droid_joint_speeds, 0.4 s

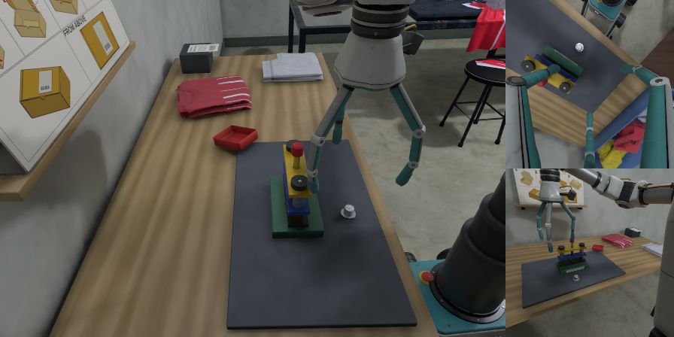R joints 87 12 -70 93 -96 109 169, 455 85 206, 0 0 -100, 0 100 0, 135, tips 0 -73 200, 64 37 200, -64 37 200. Torso joints 315. Camera 625 473 542, -4 -77 -64, -100 8 -4

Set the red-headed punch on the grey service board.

[0.36, 0.45, -0.46, -0.07, 0.32, -0.37, -0.43, 0.42, 0.000, 0.039, 0.000, -0.034, -0.020, 0.000, 0.034, -0.020, 0.000, 0.000]
